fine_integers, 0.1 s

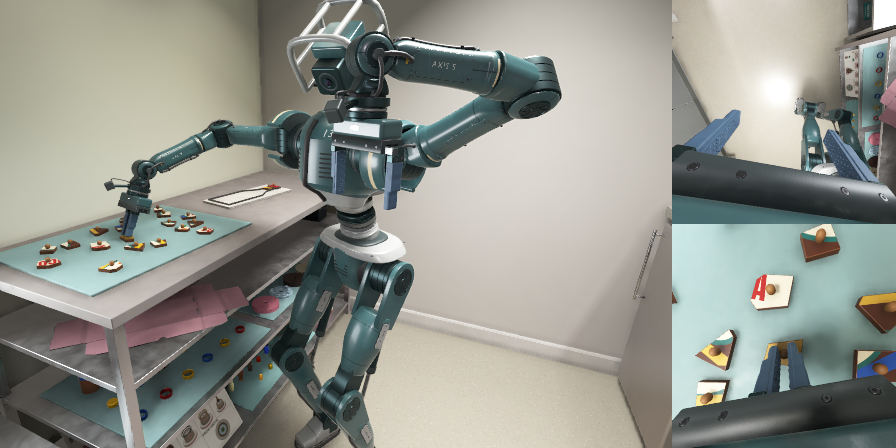R 502 -497 895, 39 10 -92, 24 -97 0, 11. L 318 375 1180, 0 0 -100, 0 -100 0, 110. Base. Camera 755 809 1335, -62 -71 -32, -76 65 3
50154,-49659,89515,-30023,-3643,-6283,1137,31813,37499,117959,-31413,-30,-21,11000,0,0,0

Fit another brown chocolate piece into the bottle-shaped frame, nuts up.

49989,-49796,91881,-30053,-3510,-6309,988,31809,37508,117959,-31411,-27,-23,11000,-16,-9,-1
